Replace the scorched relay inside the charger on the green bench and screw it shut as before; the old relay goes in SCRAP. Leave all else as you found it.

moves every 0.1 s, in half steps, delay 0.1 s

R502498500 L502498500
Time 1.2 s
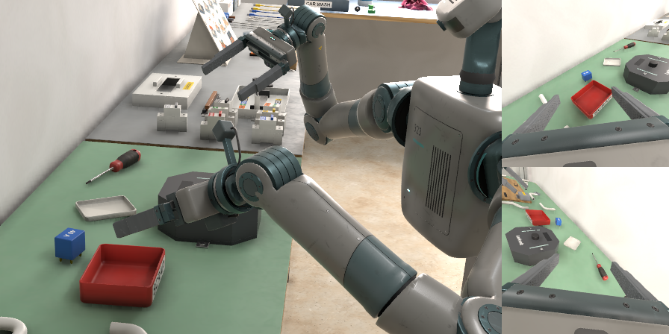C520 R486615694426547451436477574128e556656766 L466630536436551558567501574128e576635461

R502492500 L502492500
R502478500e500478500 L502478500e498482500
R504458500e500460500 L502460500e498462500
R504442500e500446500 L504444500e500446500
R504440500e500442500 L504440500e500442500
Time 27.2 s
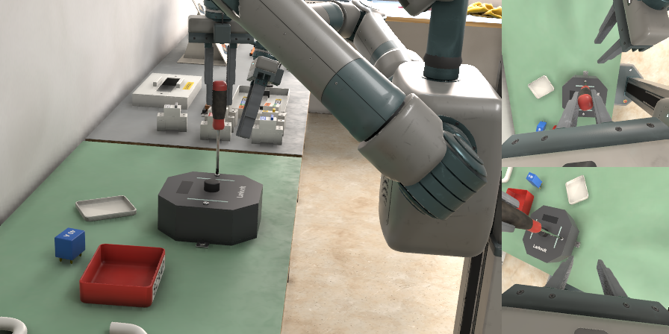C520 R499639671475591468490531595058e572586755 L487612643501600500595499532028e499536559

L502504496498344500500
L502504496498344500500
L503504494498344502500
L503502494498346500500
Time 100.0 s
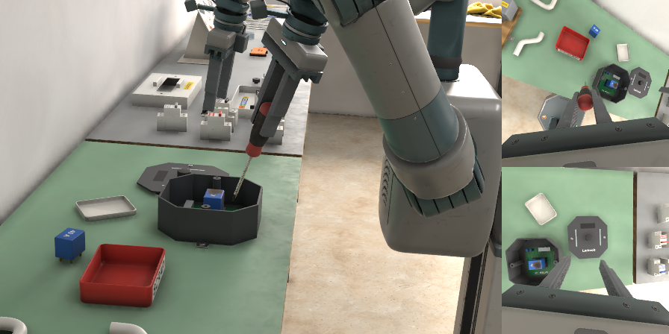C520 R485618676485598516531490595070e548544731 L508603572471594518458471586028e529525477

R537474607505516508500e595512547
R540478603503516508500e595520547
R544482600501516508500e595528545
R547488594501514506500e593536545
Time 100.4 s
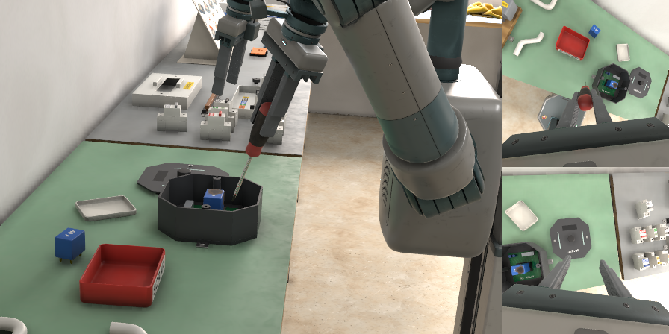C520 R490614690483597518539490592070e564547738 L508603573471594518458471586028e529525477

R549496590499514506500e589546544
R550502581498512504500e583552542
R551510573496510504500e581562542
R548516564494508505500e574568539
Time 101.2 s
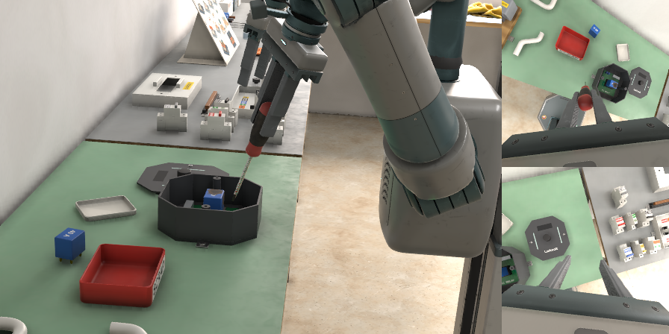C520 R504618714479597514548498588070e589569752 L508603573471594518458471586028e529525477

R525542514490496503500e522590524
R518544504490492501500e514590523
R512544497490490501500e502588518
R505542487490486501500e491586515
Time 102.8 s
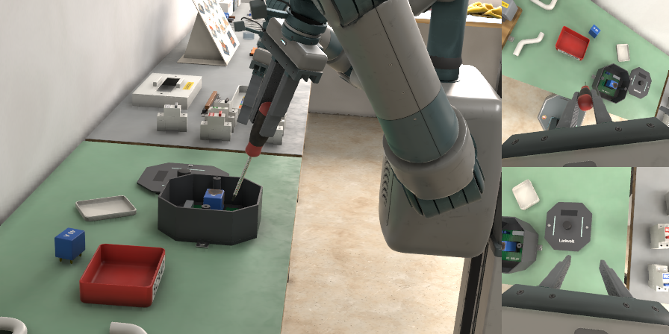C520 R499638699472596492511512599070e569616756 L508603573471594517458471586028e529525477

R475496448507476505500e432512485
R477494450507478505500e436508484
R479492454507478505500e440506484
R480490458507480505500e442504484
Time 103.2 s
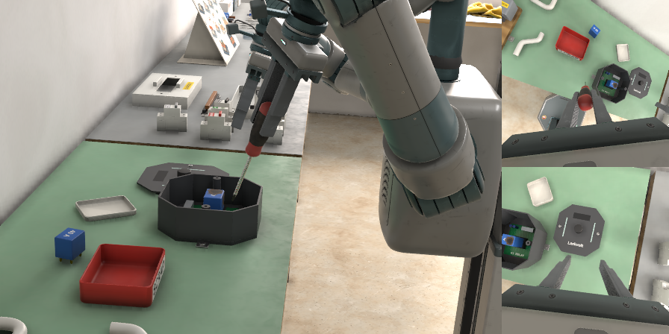C520 R495638691470595491498509600070e559617754 L508603573471594517458471586028e529525477

R482488462507482505500e446500483
R484488463507484505500e450500485
R487488465507484505500e454498484
R489490471507486505500e460494484
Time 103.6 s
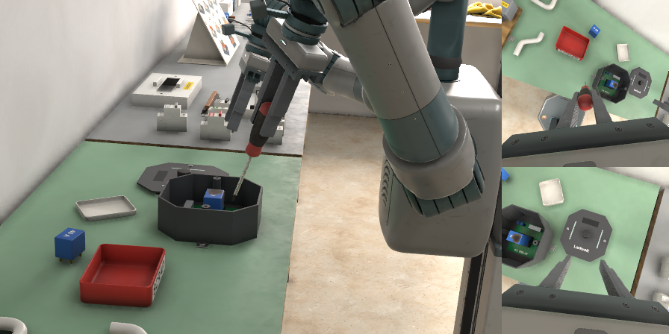C520 R491637685468595492488505599070e551617751 L508603573471594517458471586028e529525477

R491490475506488503500e465496487
R494492478504490504500e475494490
R494492482504492502500e477494492
R497494486502494502500e483494492
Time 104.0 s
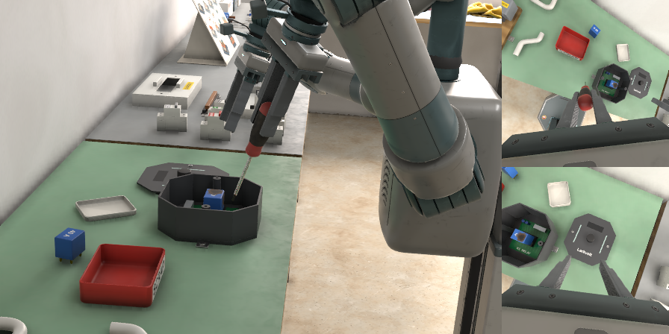C520 R490636682467594492481501598070e546616749 L508603573471594517458471586028e529525477

R499494490502496502500
R499496494
hold
hold
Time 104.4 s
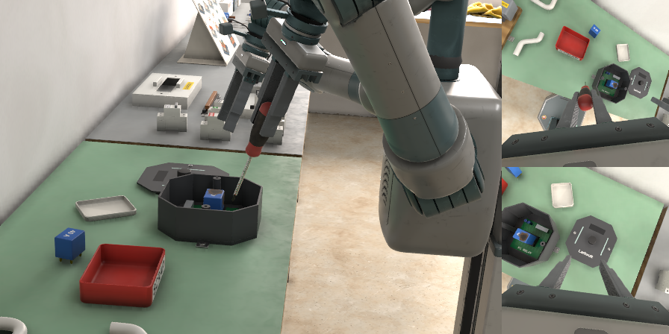C520 R489635680466594493479500598070e545616749 L508603573471594517458471586028e529525477

hold
R502502476502504496500e466494485
R501508450501508490500e437482470
R500514416502514484500e403464455
R497518392502518480500e385442439
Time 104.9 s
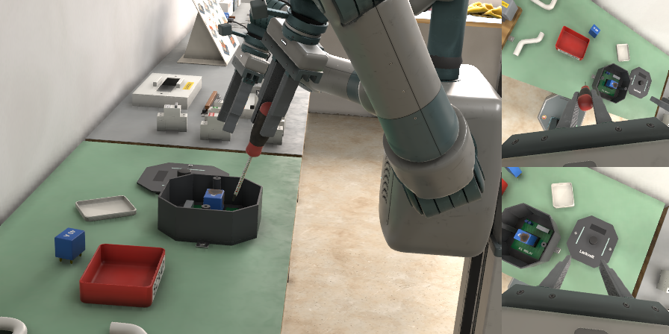C520 R489636676469595494481500598070e537614746 L508603573471594517458471586028e529525477

R498520378502520476500e379428430
R500520373501522474500e384416419
R502520373501522474500e393408414
R502520373502522476500e400408407
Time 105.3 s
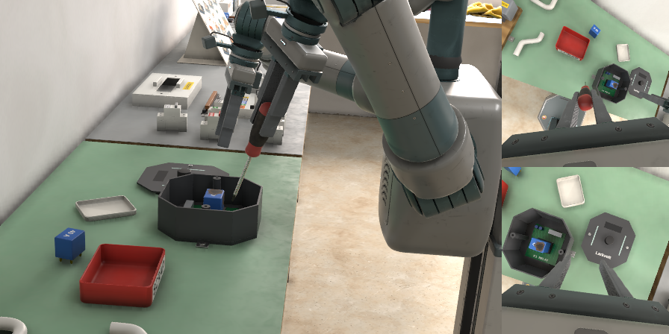C520 R488640658482598498493501600070e518601734 L508603572471594517458471586028e529525477

R500520375502522476500e404432401
R500522377500520476500e407462393
R499528388500518480500
R498536402501512486500
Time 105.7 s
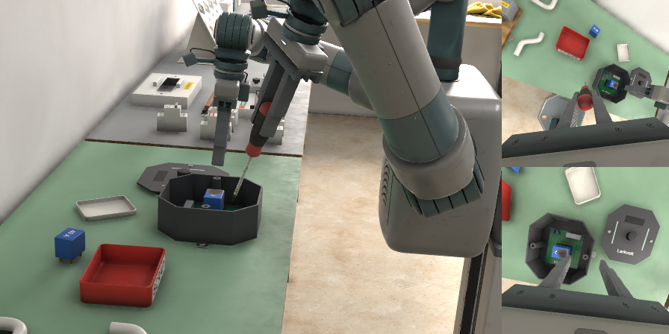C520 R487644636497600500506500600070e503593717 L508603572471594517458471586028e529525477

R498544420
R500546436
R500534458
hold
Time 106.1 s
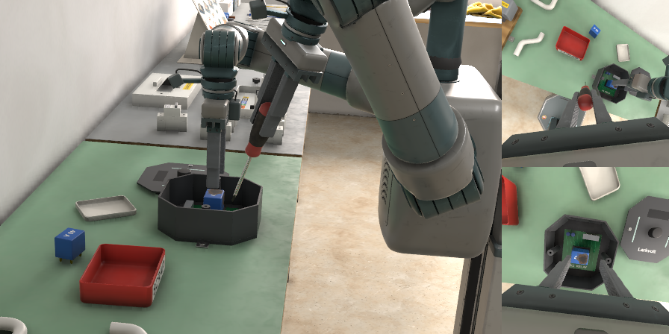C520 R487650625500600501509499600070e495596707 L508603572471594517458471586028e529525477

hold
R502500498498500500500
hold
hold
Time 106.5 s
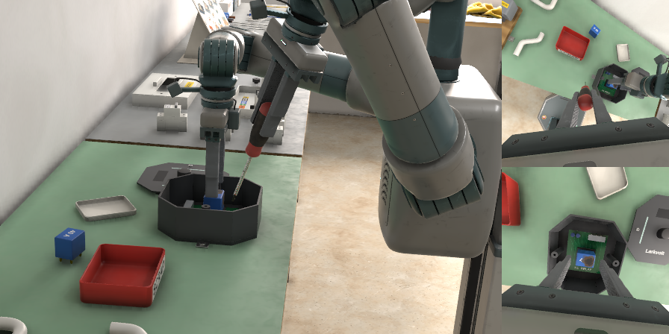C520 R487652623500600500509500600070e495597706 L508603572471594518458471586028e529525477

R500520500
R500542500
R502558500
R502554500
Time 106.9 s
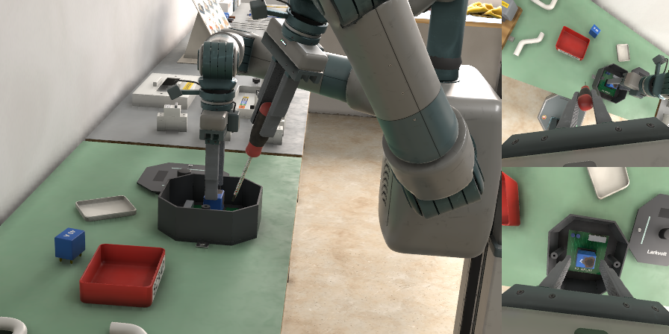C520 R487655623500600500509500600070e494600706 L508603572471594518458471586028e529525477

R502538502
hold
hold
hold
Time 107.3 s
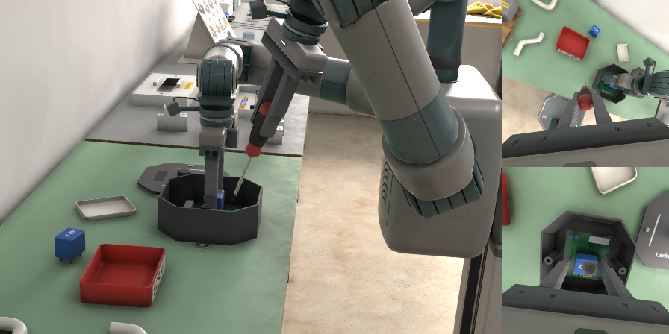C520 R487662623500600500509500600070e495603707 L508603572471594518458471586028e529525477

hold
R502498500500500500460
R502498500500500500460
R502498500500502500460
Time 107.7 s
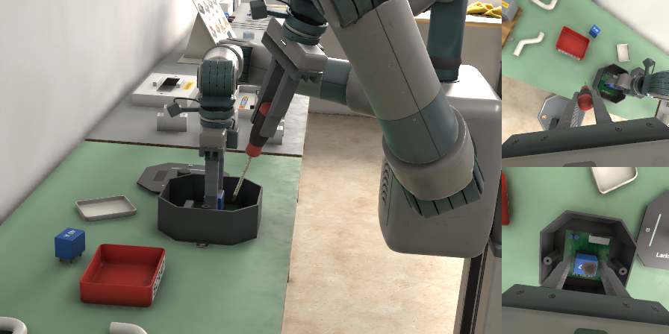C520 R487662623500600500509500600047e495603707 L508603572471594518458471586028e529525477

R502498500500500500490
R502498500500500500490
R502498500500500500490
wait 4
R502484500
R502468500
R502442500
R502420496498498502500
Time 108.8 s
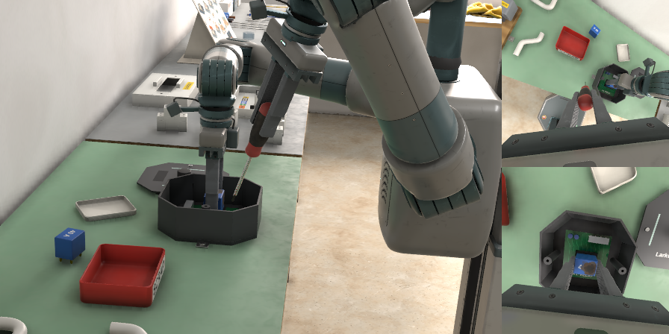C520 R487659623501600500509499600047e494602706 L508603572471594517458471586028e529525477

R497400486498484502500
R489398471500468500500
R474420440500454500500e474436436
R459454410500448500500e465436411
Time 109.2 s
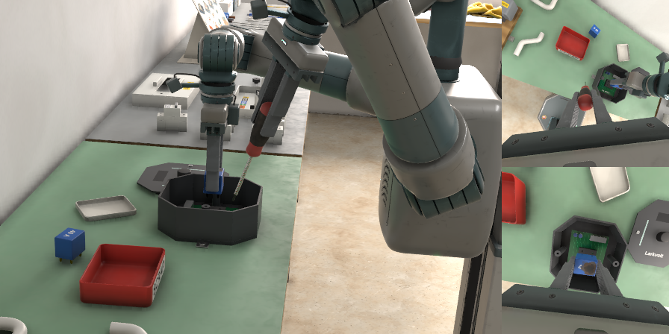C520 R485645621500600500499500600047e493592702 L508603572471594517458471586028e529525477

R451484386500448500500
R446498375500448502500
R443504373500448502500
R443508373498446502500
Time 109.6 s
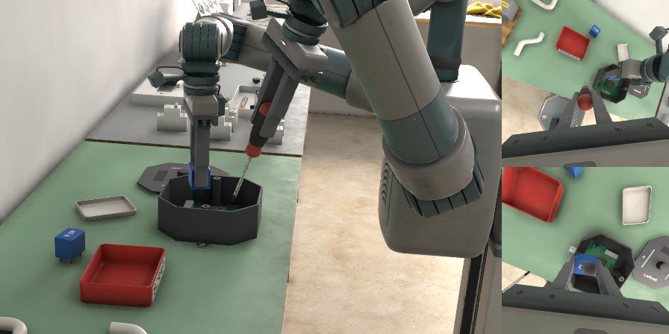C520 R477642604501600500471500596047e486587684 L508603572471594517458471586028e529525477

R444512375498446502500
R444514375498446502500
R444518375498448502500
R444522375498448502500
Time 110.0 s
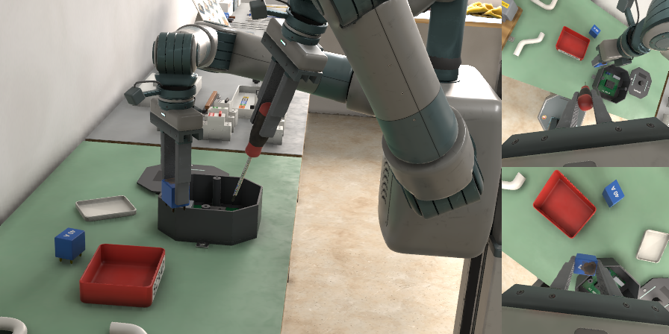C520 R467644581501600500441500581047e481589664 L508603572471594517458471586028e529525477

R444526375498448502500
R446528379498448502500
R451528392498462502500
R461524411498476502500
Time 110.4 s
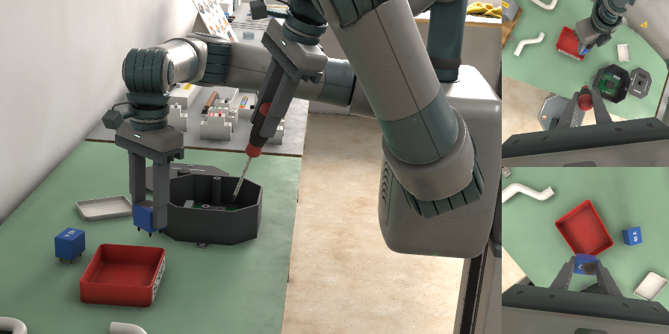C520 R458648562501600500421501562047e480592643 L508603572471594517458471586028e529525477

R474516444
R487506473
hold
hold
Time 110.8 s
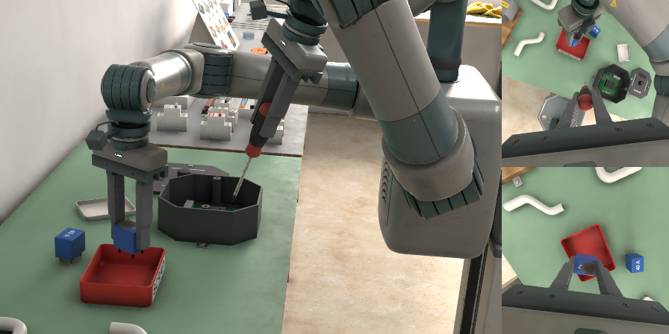C520 R454651554500600500419500558047e480593635 L508603572471594518458471586028e529525477

hold
hold
hold
hold
